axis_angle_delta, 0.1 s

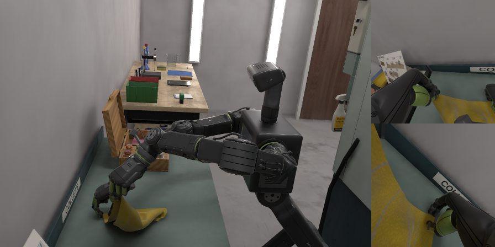R 632 123 16, 3 0 -100, 99 13 3, 16, tips 15 30 124, 24 62 125, 6 61 125, -10 40 66, -22 39 59. L 567 272 191, 17 -9 -98, -76 -65 -7, 0, tips 15 -45 124, 24 -49 125, 6 -46 125, -10 -43 56, -22 -42 51. Base. Camera 439 1202 792, -8 -93 -35, -100 6 7

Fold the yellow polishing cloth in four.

right position: -0.2 -0.1 -0.3; rotation: -0.45 -0.61 -0.66 0.1; gripper: 0.8; thumb: 0.0 0.4 0.0; index: 0.0 -0.5 0.0; middle: 0.0 -0.5 0.0; ring: 0.0 0.0 0.0; little: 0.1 0.1 -0.1
left position: 0.0 0.0 0.0; thumb: 0.4 -3.0 -1.6; index: -0.5 1.7 -0.8; middle: -0.2 1.5 -1.0; ring: 0.0 0.0 0.0; little: 0.0 0.0 0.0
base: 0.0 0.0 0.0
